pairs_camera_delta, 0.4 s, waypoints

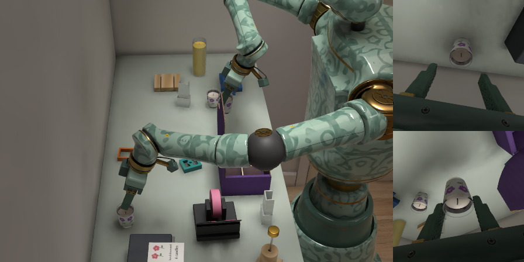R 94 -113 1669, -33 63 70, -36 60 -71, 48. L -186 171 1411, -35 70 63, -6 65 -76, 70. Base. Camera 1170, 0 -76 -65

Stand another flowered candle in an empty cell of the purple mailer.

R: position x=+63 y=+67 z=-79 rotation rx=-0.3 ry=+5.1 rz=+3.7 grip=-6 | L: position x=+0 y=+1 z=-1 rotation rx=+0.1 ry=-0.2 rz=+0.1 | base forward=+0 left=+0 turn_left=+0.0
